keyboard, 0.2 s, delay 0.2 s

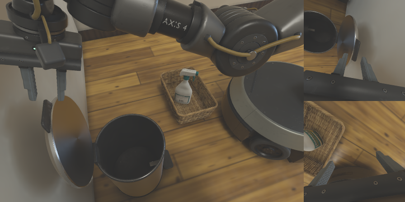R 353 626 844, 0 100 0, 48 0 88, 110. L -205 246 206, -33 92 -20, -89 -37 -25, 35. Camera 902, -1 80 60, 100 2 0

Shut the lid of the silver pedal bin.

L> a7 f20 s5
